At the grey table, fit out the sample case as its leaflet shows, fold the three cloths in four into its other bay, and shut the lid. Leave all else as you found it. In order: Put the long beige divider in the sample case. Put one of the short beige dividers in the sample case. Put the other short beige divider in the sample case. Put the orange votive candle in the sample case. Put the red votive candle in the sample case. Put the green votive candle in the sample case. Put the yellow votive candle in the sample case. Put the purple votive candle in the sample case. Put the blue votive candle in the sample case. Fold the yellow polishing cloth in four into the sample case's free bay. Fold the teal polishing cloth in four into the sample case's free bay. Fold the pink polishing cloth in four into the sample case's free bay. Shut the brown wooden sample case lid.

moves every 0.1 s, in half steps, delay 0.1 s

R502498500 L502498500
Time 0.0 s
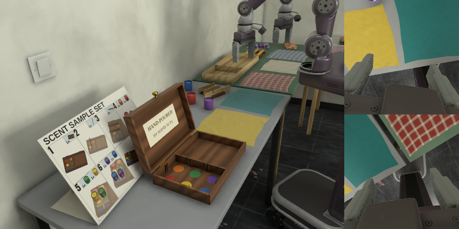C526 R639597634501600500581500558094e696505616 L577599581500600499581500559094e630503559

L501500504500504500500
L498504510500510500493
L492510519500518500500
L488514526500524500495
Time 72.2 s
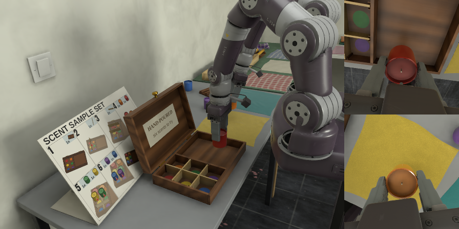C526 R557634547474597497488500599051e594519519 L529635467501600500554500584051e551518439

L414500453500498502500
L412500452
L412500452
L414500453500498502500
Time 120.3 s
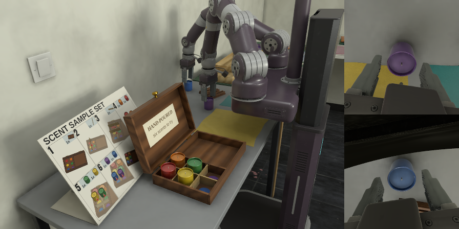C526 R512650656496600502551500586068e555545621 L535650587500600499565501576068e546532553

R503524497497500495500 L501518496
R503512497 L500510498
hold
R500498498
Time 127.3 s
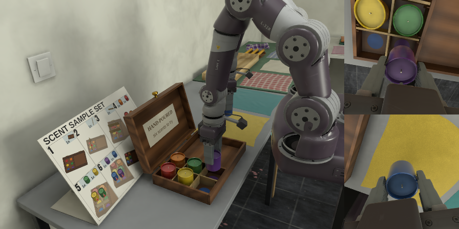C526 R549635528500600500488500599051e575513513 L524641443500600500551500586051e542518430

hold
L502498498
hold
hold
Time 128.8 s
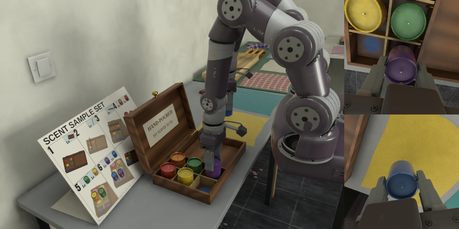C526 R549635528500600500488500599051e575513513 L525648443500600500551500586051e538523434

L500518498
L500516498
L502512498
L502508498
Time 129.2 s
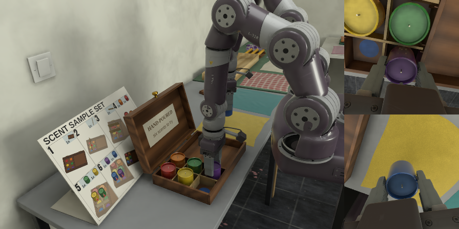C526 R549635528500600500488500599051e575513513 L525652443500600500551500586051e536526435

hold
hold
L500500498500500500513
hold
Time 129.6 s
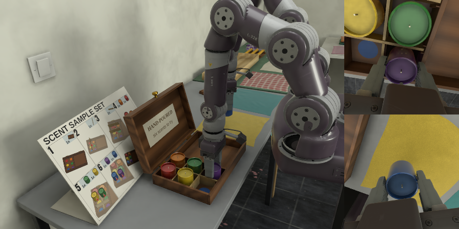C526 R550635528500600500488500599051e575513513 L525653443500600500551500586051e536527436

hold
hold
L502492498
L502480498
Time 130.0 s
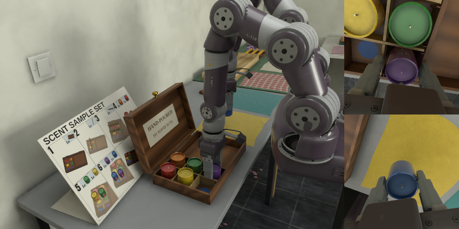C526 R549635528500600500488500599051e575513513 L525653443500600500551500586064e535527436

R498498489 L499462496
R494498472 L494446490
R486496450500498500500 L481440473
R477496427500496500500 L463446451
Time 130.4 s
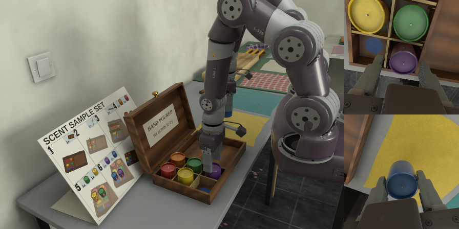C526 R548635523500600500488500599051e574513510 L523643441500600500551500586064e540519429

R470496412 L449460432500500500500
R466498401500496502500 L444478420
R465498396498496502500 L442488418
R467498397498496502500 L444490416
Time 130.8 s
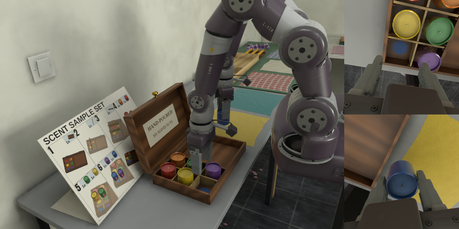C526 R541635503500600501485499599051e570513498 L512637426500600501551499586064e538516417

R469498397498496502500 L444490416498500502497
R467498397498496502500 L444490416498500502497
R467498397498496500500 L444492418
R467498397498496500500 L446492421
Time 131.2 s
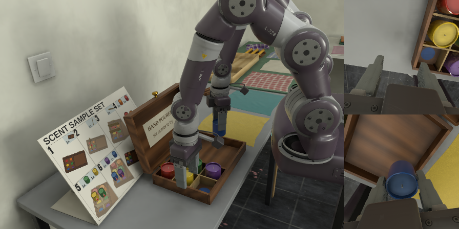C526 R535635485500600501483499598051e568514488 L502636411500600501551499586061e535516409

R467498397498496502500 L451492424
R467498397498496502500 L456492431
R467496397498496502500 L461492443
R467496399498496502500 L469494452
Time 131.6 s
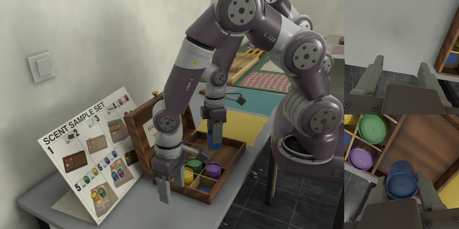C526 R528635463500600501480499598051e565518476 L491634396500600501551499586061e530518400

R467498399496496499500 L475496464
R468498401498496500500 L483496474
R469498405498496502500 L489496483
R472500412498496502500
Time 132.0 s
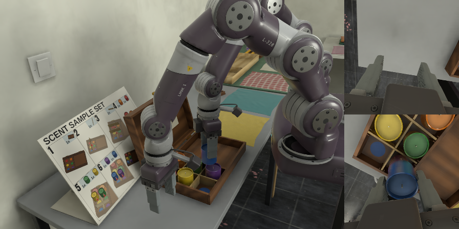C526 R521635443500600501477499597051e562524464 L486634389500600500551500586061e528520396

R478510432
R485526456 L504498501
R492536478
R496532491
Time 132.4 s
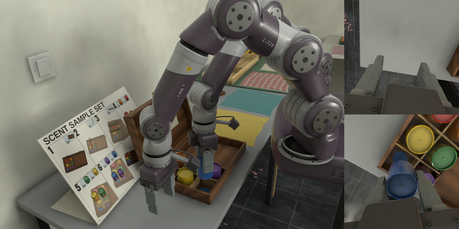C526 R516639430500600501476499597051e560531456 L486634388500600500551500586061e528520396

R498520498
R500508498
hold
hold
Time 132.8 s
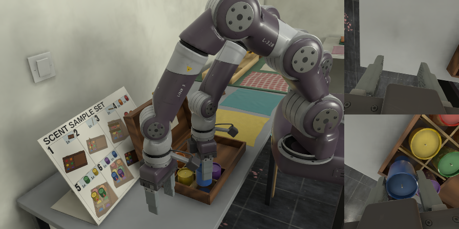C526 R516643429500600500476500597051e558535455 L486634388500600500551500586061e528520396

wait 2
R503496503
R505496505 L503496503
hold
L503498503
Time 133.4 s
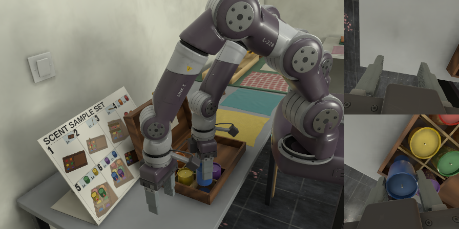C526 R516643429500600500476500597051e558535455 L486633388500600500551500586061e528520396

hold
hold
R504506501
R504516501
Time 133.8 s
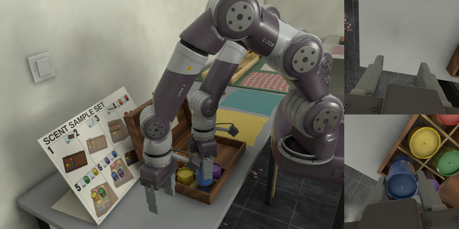C526 R516644429500600500476500597051e558535455 L486634388500600500551500586061e528520396

R504524501
R502526500
R504526501
R504522501
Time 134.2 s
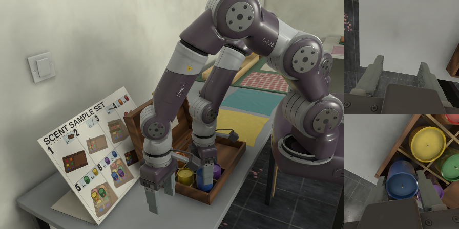C526 R516649429500600500476500597051e556538454 L486634388500600500551500586061e528520396

R502518502
R502514502
R502512500
R502508500
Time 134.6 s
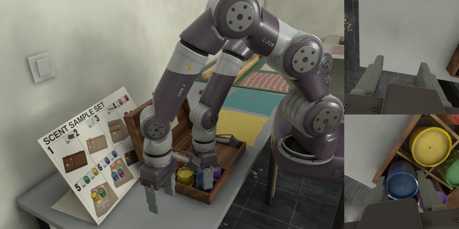C526 R516653430500600500476500597051e555541453 L486634388500600500551500586061e528520396

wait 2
R504498501
hold
R502498500500500500510
R502498500500500500509
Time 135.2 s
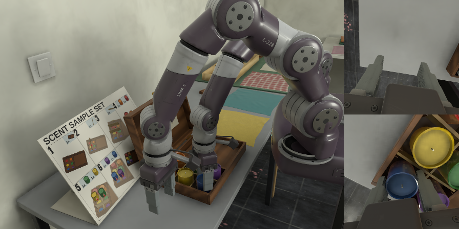C526 R516654430500600500476500597051e554542453 L486634388500600500551500586061e528520396

hold
hold
R502496502
R502484502
R503470503
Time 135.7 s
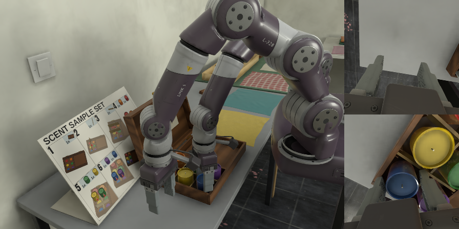C526 R516654430500600500476500597060e554542453 L486634388500600500551500586061e528520396

R502452509 L503498505500494500500
R502438519500498500497 L504498509500486500497
R500440539500492500500 L505498515500478502500
R496450558500484500500 L504498519500474502500
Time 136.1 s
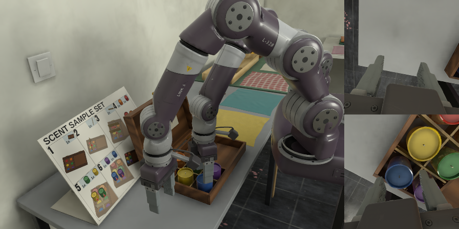C526 R516643432500600500475500597057e558533458 L486634389500600500545500589058e528520397

R493470562500474500500 L506500522500468500500
R494486556502468500494 L505500524502466500496
R495496552502466500500 L505500524502464500500
R495496550502464500497 L508500522500464500500
